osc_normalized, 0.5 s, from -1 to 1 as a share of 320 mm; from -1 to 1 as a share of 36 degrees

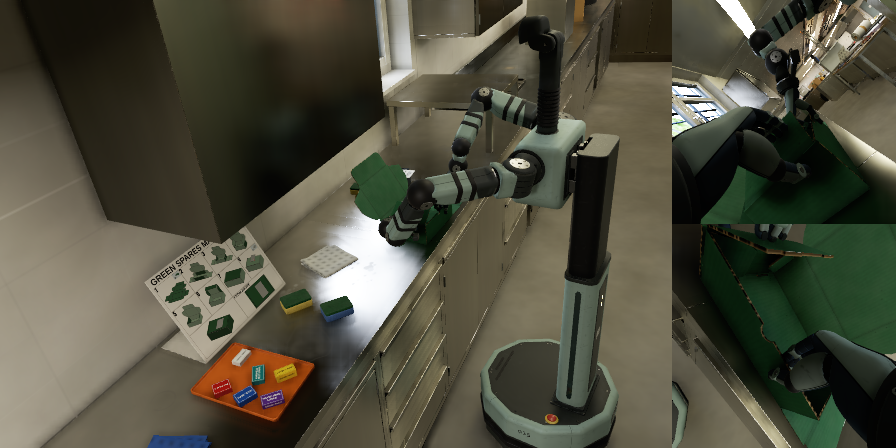R 424 17 953, -20 -5 -98, 94 26 -20, 0, tips 14 33 104, 18 43 105, 5 41 105, -10 37 101. L 444 178 997, 2 -67 -74, -4 74 -67, 55, tips 13 -6 105, 17 -74 105, 4 -74 105, -10 -75 102. Base. Camera -450 1673 1975, 57 -66 -48, -80 -59 -14

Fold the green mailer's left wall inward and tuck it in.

[0.000, 0.000, 0.000, 0.000, 0.000, 0.000, 1.00, -0.004, -0.001, 0.000, 0.000, 0.000, 0.000, 0.000, 0.000, 0.000, 0.000, 0.000, 0.000, -0.018, 0.004, -0.001, 0.138, 0.037, 0.402, -0.59, 0.000, 0.009, 0.000, -0.001, -0.008, 0.000, 0.002, -0.020, 0.004, 0.000, -0.008, 0.000, 0.000, 0.000, 0.000]
